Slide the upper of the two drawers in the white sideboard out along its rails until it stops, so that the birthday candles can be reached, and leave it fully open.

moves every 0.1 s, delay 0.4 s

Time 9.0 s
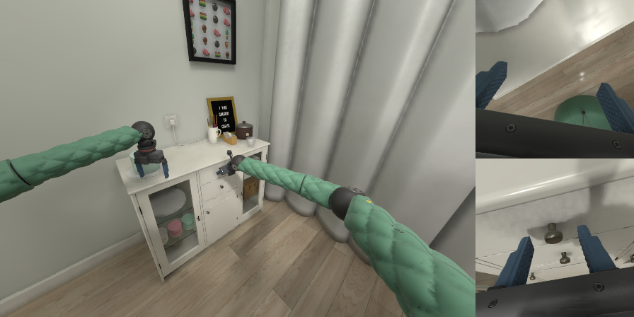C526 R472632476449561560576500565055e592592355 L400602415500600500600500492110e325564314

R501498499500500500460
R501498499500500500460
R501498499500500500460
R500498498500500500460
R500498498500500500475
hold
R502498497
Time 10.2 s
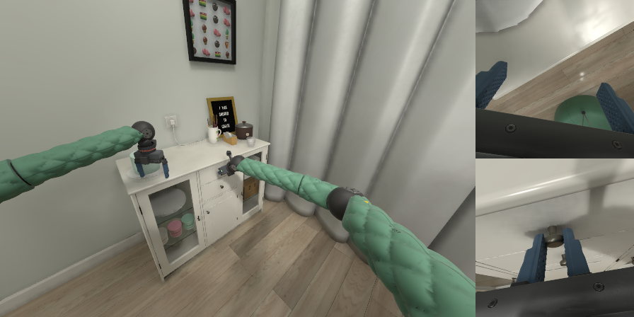C526 R471633477449561560576500565022e591592356 L400602415500600500600500492110e325564314

R532498462
R531498463
R530498463
R531498462e537502479
R530498464 L500498499
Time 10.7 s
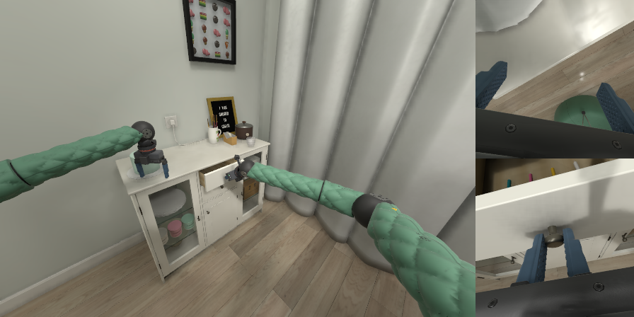C526 R485633461449561561577499564022e609594349 L400602415500600500600500492110e325564314

R531498463
R531498463
R529498465 L501498499
R527498467
R522498473e522497482
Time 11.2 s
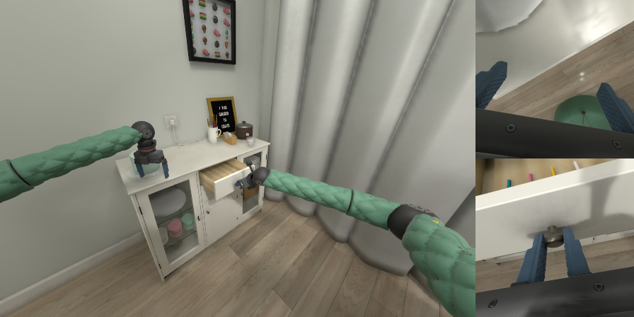C526 R500632442449561561577499564022e630596337 L399602415500600500600500492110e325564314

R517498478
R512498484
R508498488
R505498493
hold
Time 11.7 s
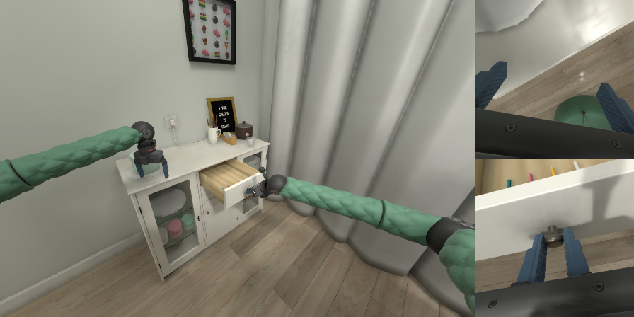C526 R514633427449561561577499564022e646597325 L399602415500600500600500492110e325564314

R502498495
hold
R502498495500499500533
hold
R503498496
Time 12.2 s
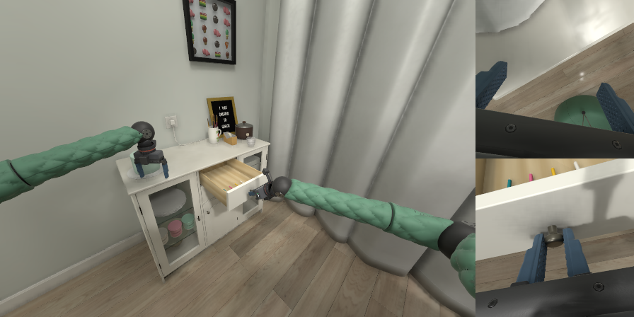C526 R516633424449561561577500564022e650596321 L399602415500600500600500492110e325564314

hold
R501499499
R506492493
R512484486 L501498499
R519477479
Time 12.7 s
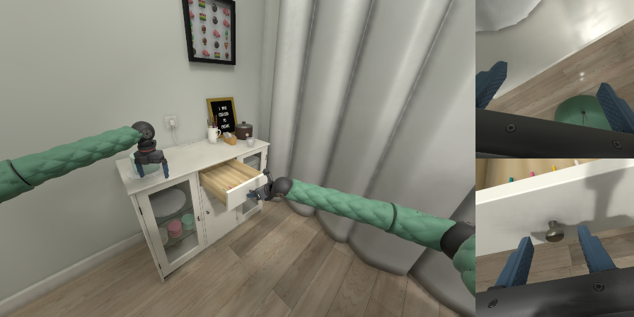C526 R517632423448561561576499565055e651596321 L399602415500600500600500492110e325564315

R522475475
R520477478
R514483483
R507490491
hold
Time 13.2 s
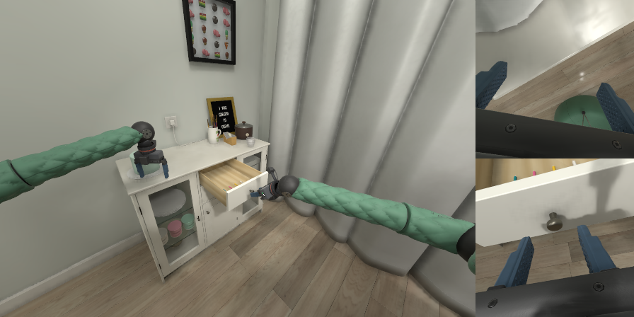C526 R522626417449561561576499565055e655593316 L399602415500600500600500492110e325564314

L500498499
hold
hold
L501498499
hold
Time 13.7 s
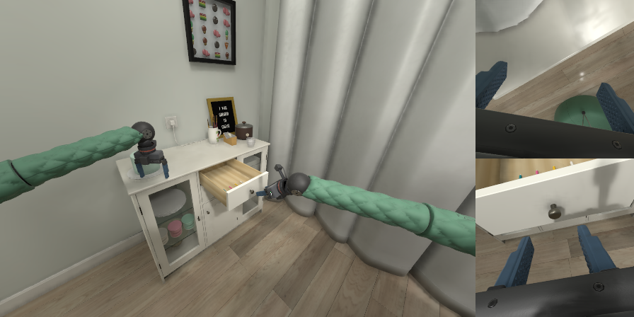C526 R527620411449561561576499565055e662589310 L399602416500600500600500492110e325565315

R501499499
R501499499 L501498499
hold
hold
hold
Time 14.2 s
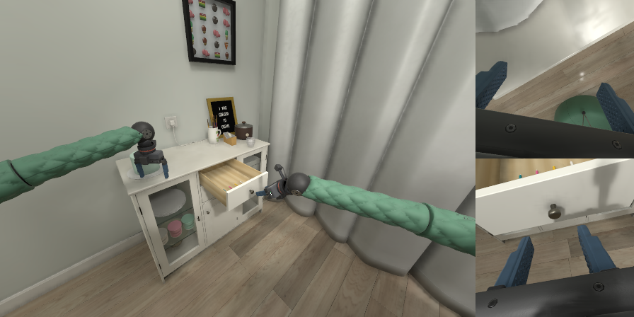C526 R527620411448561560576500565055e662589310 L399602415500600500600500492110e325564314

hold
hold
hold
hold
hold
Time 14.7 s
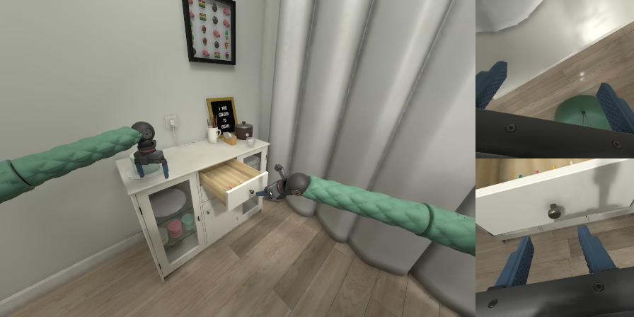C526 R527620411448561560576500565055e662589310 L399602415500600500600500492110e325564314

hold
hold
hold
hold
hold
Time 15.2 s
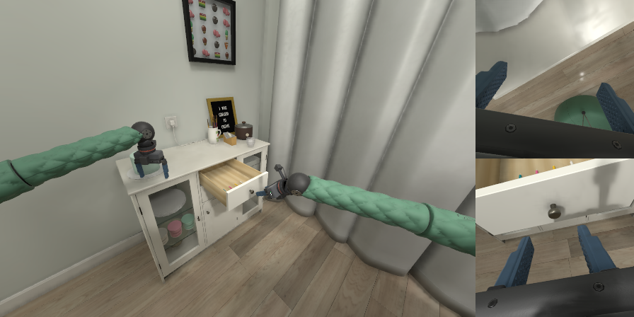C526 R527620411448561560576500565055e662589310 L399602415500600500600500492110e325564314

done
